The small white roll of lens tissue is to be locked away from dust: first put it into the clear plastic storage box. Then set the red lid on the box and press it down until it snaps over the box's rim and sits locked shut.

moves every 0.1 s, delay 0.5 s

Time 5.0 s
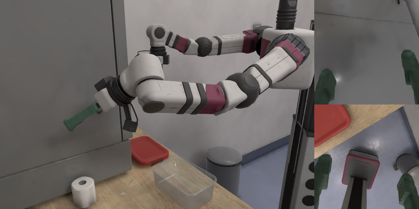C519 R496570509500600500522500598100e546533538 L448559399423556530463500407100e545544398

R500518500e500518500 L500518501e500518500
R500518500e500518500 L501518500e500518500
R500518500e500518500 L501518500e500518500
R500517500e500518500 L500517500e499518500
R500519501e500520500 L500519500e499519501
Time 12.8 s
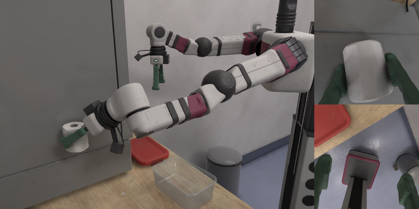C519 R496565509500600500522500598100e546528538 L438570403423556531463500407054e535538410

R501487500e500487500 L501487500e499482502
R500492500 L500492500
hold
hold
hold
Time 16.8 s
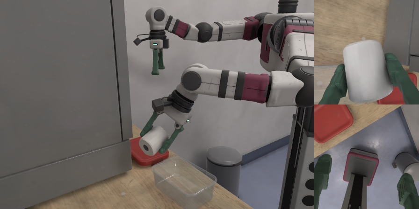C519 R496552509500600500522500598100e546515538 L493583409447585502430454555054e577536382

L521514502488513501500
L517511502490511500500
L512507501493508500500
L507504500496504500500
hold
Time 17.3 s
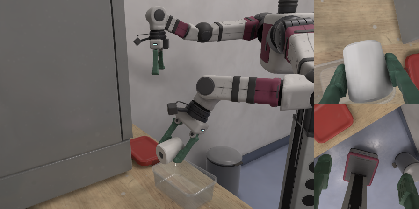C519 R496552509500600500522500598100e546515538 L505591410445583494447471580054e585536380

hold
hold
L500510501
L500521501500499501500
L500529500
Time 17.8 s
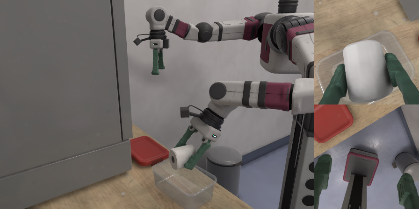C519 R496552509500600500522500598100e546515538 L512596411443582491460483590054e589538379

L500532500
L500529500
L501523501
L501517501
L501512500499500500512
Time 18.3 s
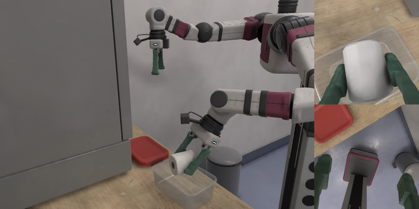C519 R496552509500600500522500598100e546515538 L512604411443581490460482590054e591547383

L500506500
hold
L500500500
hold
hold
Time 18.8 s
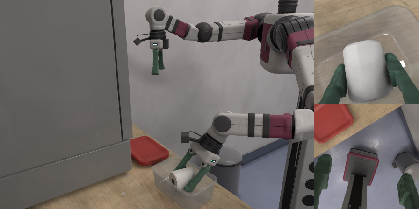C519 R496552509500600500522500598100e546515538 L512616411443581490460483590054e595558389

hold
hold
L500488500
L500476500500500500467
L500464501
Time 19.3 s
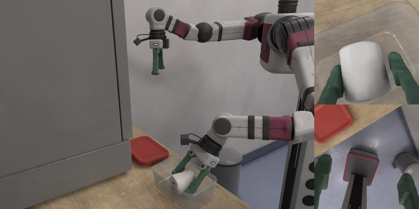C519 R496552509500600500522500598100e546515538 L512617411443581490460483590066e595558390

L498458504501500500500
L489465517503499499500
L479477531506498497500
L475487540508498497500
L474494543508498497500
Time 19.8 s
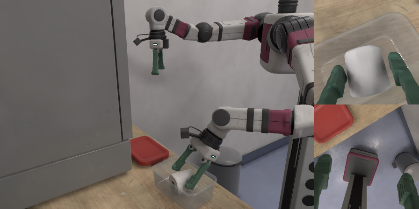C519 R496552509500600500522500598100e546515538 L512607411443581490460483590063e592550385

L475500543508498497500
L478507542508499496500
L481516539508498496500
L484523535508498496500
L490523527506498497500
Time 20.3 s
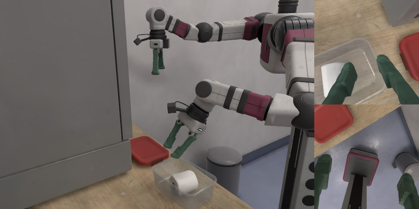C519 R496552509500600500522500598100e546515538 L501596427447584497456475586033e577556392

L495518518504499498500
L499510508502499499500
L500503502
L501500500500500500500
hold
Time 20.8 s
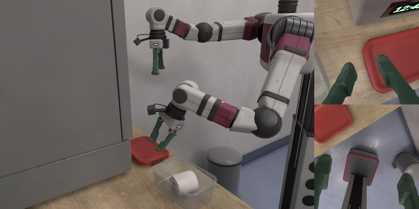C519 R496552509500600500522500598100e546515538 L491605447453588507450467580033e567569412

L500501500
L500510499
L500519499
L500520499
L500517499
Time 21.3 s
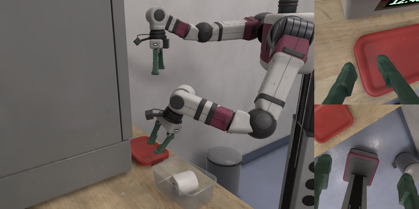C519 R496552509500600500522500598100e546515538 L491607449454588509450466579033e567571415

L500513500
L501510500
L501505500
hold
hold
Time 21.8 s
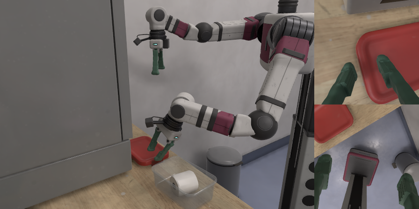C519 R496552509500600500522500598100e546515538 L490616449454588509450466579033e569573417

L500500500500500500478
hold
hold
hold
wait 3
L500500500
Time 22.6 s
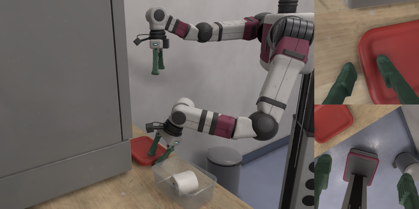C519 R496552509500600500522500598100e546515538 L490618449454588509450466579033e570574418

hold
hold
L500489500
L501478499
L505469490
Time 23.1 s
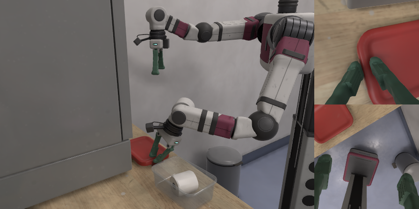C519 R496552509500600500522500598100e546515538 L490618449454588509450466579012e570574418

L511463481499501499500
L517463473498501499500
L520467468498500499500
L519478471
L510491485499500499500
hold
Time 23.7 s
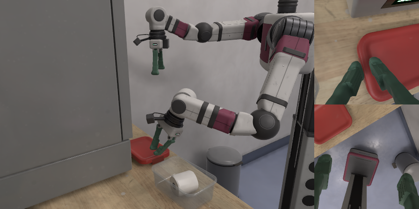C519 R496552509500600500522500598100e546515538 L493605445454589508450467580011e568568410

hold
L492501512503501501522
L485503522507502502500
L481513529511502502500
L481524531513502501500
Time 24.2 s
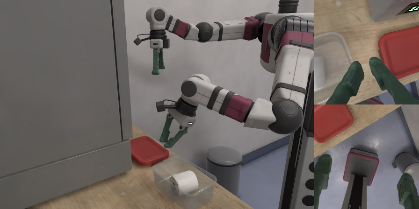C519 R496552509500600500522500598100e546515538 L500595434455589506450469581011e572558396

L486527524511502502500
L493524513507501502500
L499515505504500501500
hold
hold
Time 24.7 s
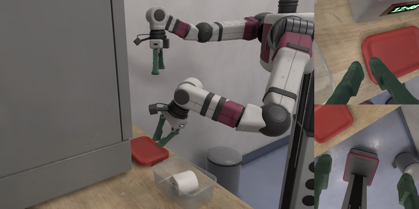C519 R496552509500600500522500598100e546515538 L492601446454586521453456577013e568565406

hold
L500510500
L500520499
L500520499
L500517500500499500500
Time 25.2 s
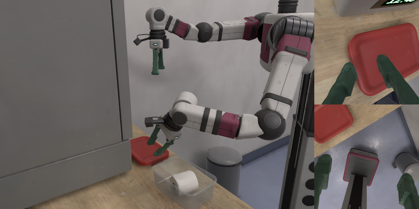C519 R496552509500600500522500598100e546515538 L490608449453584527454450574033e570569409

L501514500
L501510500
L500505500
hold
hold
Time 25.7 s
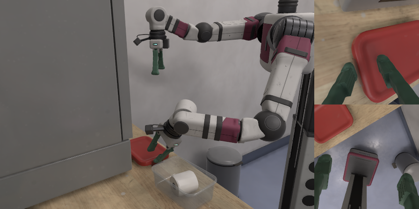C519 R496552509500600500522500598100e546515538 L490616449453584527454450573033e572572412

L501499500500500500479
hold
L500500500
hold
L500500500
hold
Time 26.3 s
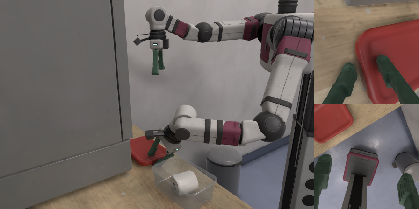C519 R496552509500600500522500598100e546515538 L490619449452584527454450573033e572572413

hold
hold
L500501500500500500497
hold
hold
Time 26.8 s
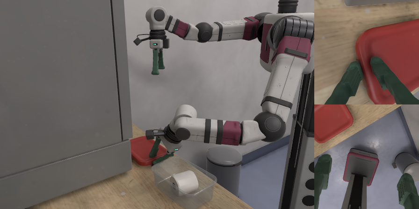C519 R496552509500600500522500598100e546515538 L490619449452584527454450573014e572572413

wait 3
L500490500
L501479498
L504468491499501500500
L509462482
L515462474499501499500
L519466468498501499500
L523474463498501499500
L525481460498500499500
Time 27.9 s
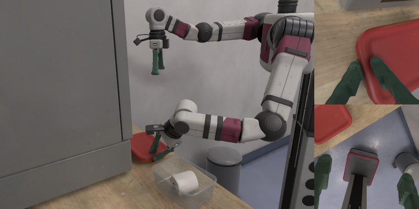C519 R496552509500600500522500598100e546515538 L491611447453584526454451574014e572569408

L526488458498499498500
L526493457498498498500
L526497457499497499500
L526499456499497499500
L525501456498495498500
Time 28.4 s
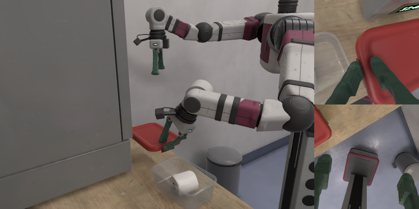C519 R496552509500600500522500598100e546515538 L502594429455586524454455576014e579549387

L524503458498494498500
L518503465498494499500
L512502473498494500500
L506501486
L502501496499499500500
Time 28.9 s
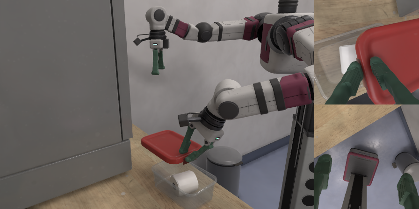C519 R496552509500600500522500598100e546515538 L517593405456588518448459574014e592520375

hold
hold
L502505501498500498500
L502510500497500497500
L500512498497500498500
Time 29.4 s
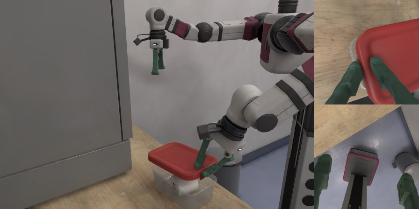C519 R496552509500600500522500598100e546515538 L523594393456589513442461571014e593509375

L500511499
L501508500
L501505500
L502503499
L502502498501500501500
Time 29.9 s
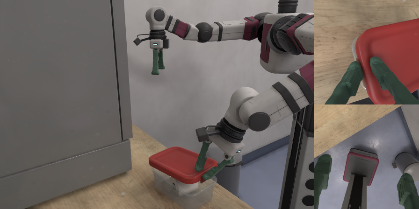C519 R496552509500600500522500598100e546515538 L523598393459591509441465573013e594515375

L502503498502500502500
L502506498503500502500
L501508498504500503500
L501509499504500504500
L501509500504500503500
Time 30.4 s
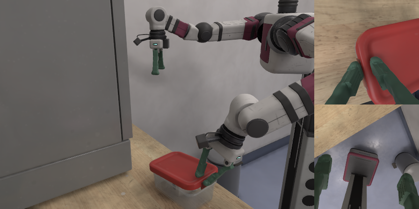C519 R496552509500600500522500598100e546515538 L524601392458590510441465573013e596520375

L501507500503500503500
L500504500502500502500
L500503500501500501519
hold
hold
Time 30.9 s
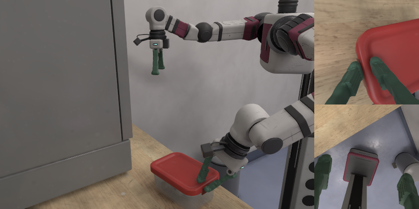C519 R496552509500600500522500598100e546515538 L525605392454587516443457570013e601528376

hold
hold
hold
hold
hold
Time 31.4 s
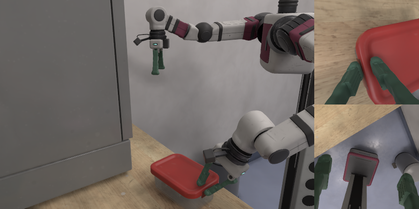C519 R496552509500600500522500598100e546515538 L525607392452586517444455569020e603530376

L499489501501500500468
L497478503501501499500
L489474513500502497500
L480476524500504495500
L474486532500504495500
L473500535500503496500
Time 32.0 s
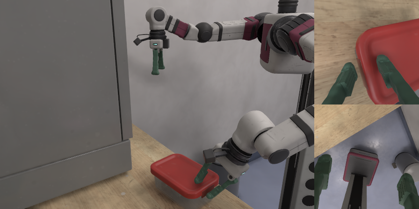C519 R496552509500600500522500598100e546515538 L524605392452586518444454569032e602528376

L478513530500502497500
L485520522500501498500
L493519512500501499500
L499515504
L501512500
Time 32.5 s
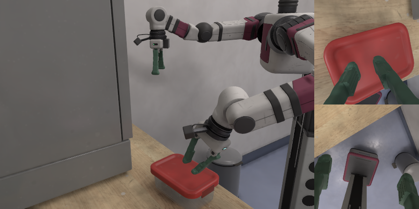C519 R496552509500600500522500598100e546515538 L514596405459589520445458572013e591530377

L500510500
L500512500
L501515499
L501516499
hold
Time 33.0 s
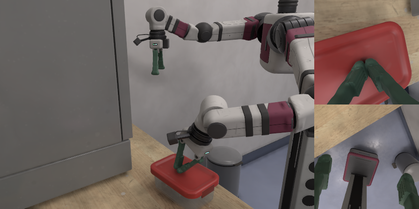C519 R496552509500600500522500598100e546515538 L509605411461590521445459573000e587545383

R496502498 L497502499500500500510
L497502499500500500505
L497503499
hold
R500500500 L499503499500500500500
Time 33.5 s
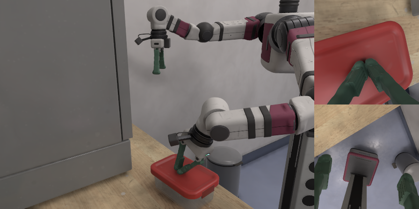C519 R497551510500600499522501598100e546515538 L509605411460589521446459573000e587546383

hold
R498501500 L499502499
L500501499
L500500499
L500494499
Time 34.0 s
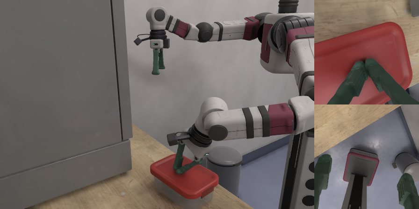C519 R497552509500600500522500598100e546515538 L509605411460589521446459573000e587546383

L500484499500500500540
L500471500500500500540
L501461500500500500540
L501457500500500500540
L500456501500500500540
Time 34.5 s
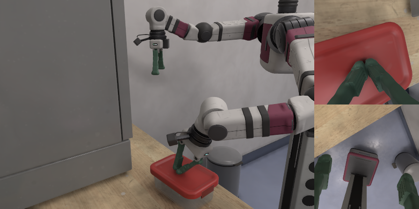C519 R496552509500600500522500598100e546515538 L509604411460589521446459573000e587545383

L500462501500500500540
L500471500501500500540
L500482500501500500536
hold
hold
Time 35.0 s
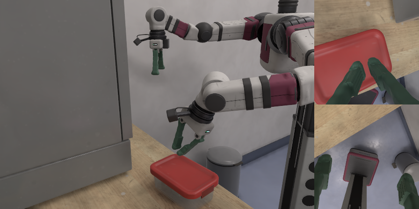C519 R496552509500600500522500598100e546515538 L509584410461590521446459573015e584523377

hold
hold
hold
hold
hold
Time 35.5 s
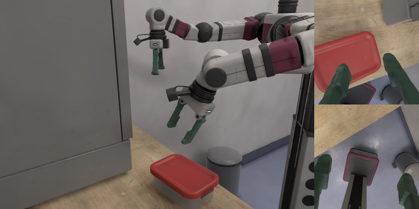C519 R496552509500600500522500598100e546515538 L509575411461589521446459573060e583510376

hold
hold
hold
hold
hold
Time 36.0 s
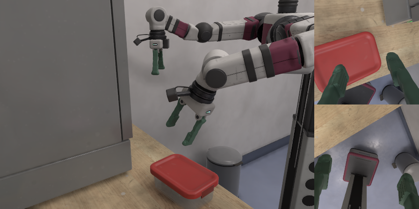C519 R496552509500600500522500598100e546515538 L509575411461589521446459573060e583510376

hold
hold
hold
hold
hold
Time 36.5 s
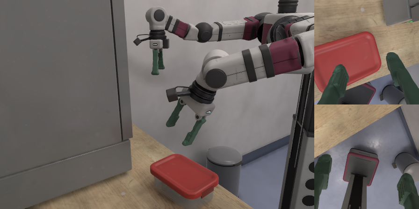C519 R496552509500600500522500598100e546515538 L509575411461589521446459573060e583510376

done
